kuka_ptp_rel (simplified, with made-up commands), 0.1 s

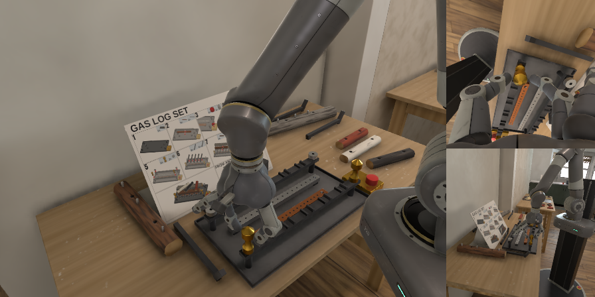R joints 38 9 19 139 -15 37 18, 379 -118 130, 1 0 -100, 73 -68 1, 37, tips 0 -31 176, 30 125 157, 0 29 178, -30 125 157. Torso joints 756. Base. Camera 425 351 644, -1 -84 -54, -100 5 -6

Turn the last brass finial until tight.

PTP_REL {A1 1.17, A2 -0.06, A3 1.25, A4 0.04, A5 -0.34, A6 0.10, A7 -10.70}
GRIP(36.9)
